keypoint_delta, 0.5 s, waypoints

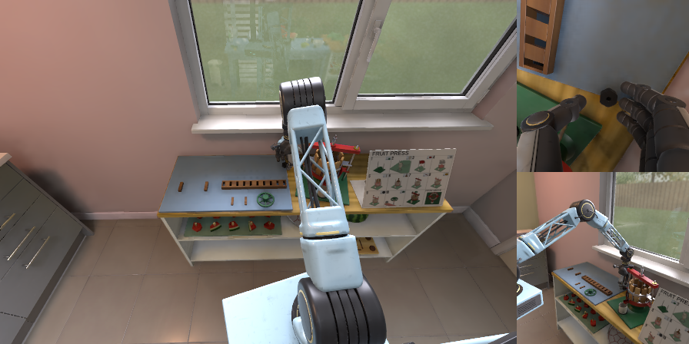R 161 855 894, 0 100 0, -31 0 95, 57, tips 0 -41 175, 30 38 178, 0 39 178, -30 38 178. Camera 918, 0 72 69, 100 0 0

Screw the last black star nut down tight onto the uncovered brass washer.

R500527512492499521507499477t500512500i500488500m500487500r500488500
